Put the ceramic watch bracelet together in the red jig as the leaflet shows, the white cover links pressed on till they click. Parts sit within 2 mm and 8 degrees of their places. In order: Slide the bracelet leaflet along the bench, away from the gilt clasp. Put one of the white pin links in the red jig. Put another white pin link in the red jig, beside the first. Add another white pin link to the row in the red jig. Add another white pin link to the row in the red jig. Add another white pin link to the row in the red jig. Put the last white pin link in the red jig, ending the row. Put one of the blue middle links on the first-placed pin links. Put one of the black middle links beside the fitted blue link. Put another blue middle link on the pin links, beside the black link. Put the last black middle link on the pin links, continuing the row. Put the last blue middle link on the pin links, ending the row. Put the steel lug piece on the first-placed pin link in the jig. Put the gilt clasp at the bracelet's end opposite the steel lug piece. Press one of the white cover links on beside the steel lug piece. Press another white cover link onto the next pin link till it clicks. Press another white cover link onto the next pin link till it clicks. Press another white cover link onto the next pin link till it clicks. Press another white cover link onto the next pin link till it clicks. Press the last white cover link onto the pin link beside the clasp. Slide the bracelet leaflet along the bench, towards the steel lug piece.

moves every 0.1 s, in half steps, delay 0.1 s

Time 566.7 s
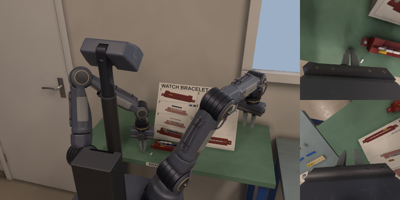C528 R607683516500600500425500566023e554620458 L486724533500600500599500485005e421621526

L501468498500486500500
L504470498500476500500
L508470498500470500500
L517468498500466500500
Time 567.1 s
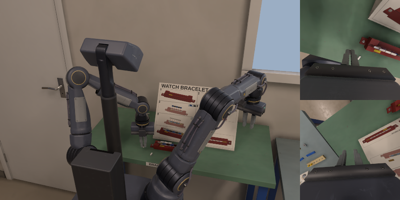C528 R607683516500600500425500566023e554620458 L487717533500600500600500501005e420619523

L524474498500466500500
L529478498500464500500
L531484499500464500500e527498493
L533486498501464498500e531498494
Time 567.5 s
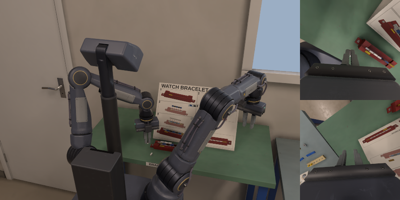C528 R607683516500600500425500566023e554620458 L493712533500600500596500527005e424619522

L534490496501466498500e531502499
L533492498500466500500
L535496499500464500500
L536496497501464498500
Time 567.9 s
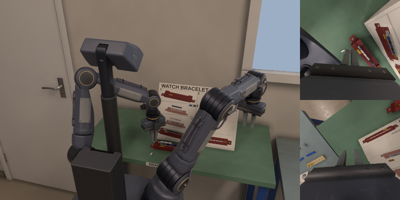C528 R607683516500600500425500566023e554620458 L502711533500600500585500552005e431619522

L536498497501466498500
L538498498500464500500
L535500499500464500500
L536500497500464500500
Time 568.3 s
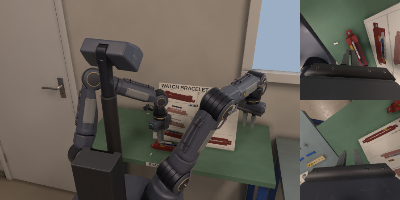C528 R607683516500600500425500566023e554620458 L510710533500600500569500573005e439621522

L536500497501464498500
L535500499501466498500
L533500498500466500500
L532500497500468500500
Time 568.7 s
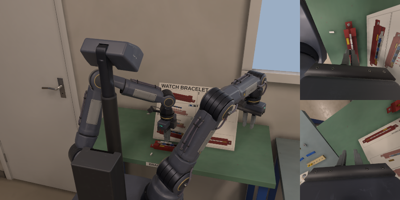C528 R607683516500600500425500566023e554620458 L518711533500600500547500588005e446622521

L529502498501472498500
L522502498501476498500
L517506498498484499500
L513510498498492499500
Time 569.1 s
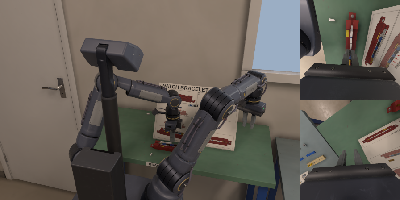C528 R607683516500600500425500566023e554620458 L524712533500600500531500595005e451624520

L505510499
L498506499
L497504498
hold
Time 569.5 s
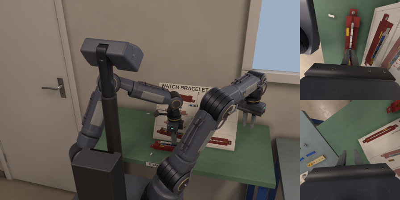C528 R607683516500600500425500566023e554620458 L524714533500600500530500595005e453625521

hold
L498498499
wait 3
L497502498
L497504498
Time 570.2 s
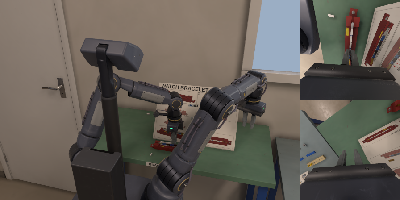C528 R607683516500600500425500566023e554620458 L525714533500600500530500595005e453625521

L498506499
L497506501
L496506500
L497508498
